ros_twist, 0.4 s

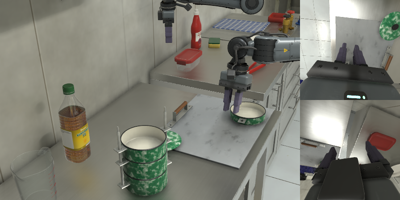R 523 -233 245, 0 0 -100, 0 -100 0, 94. L 313 282 156, 12 18 -98, 84 -54 0, 24. Base. Camera 509 1449 797, 6 -89 -46, -100 -5 -4

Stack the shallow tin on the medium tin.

right_twist: {linear: {x: 0.000, y: 0.000, z: 0.000}, angular: {x: 0.00, y: 0.00, z: 0.00}}
right_gripper: {position: 0.094}
left_twist: {linear: {x: -0.151, y: -0.153, z: -0.082}, angular: {x: -0.01, y: 0.00, z: 0.18}}
left_gripper: {position: 0.024}
cmd_vel: {linear: {x: 0.000, y: 0.000}, angular: {z: 0.000}}
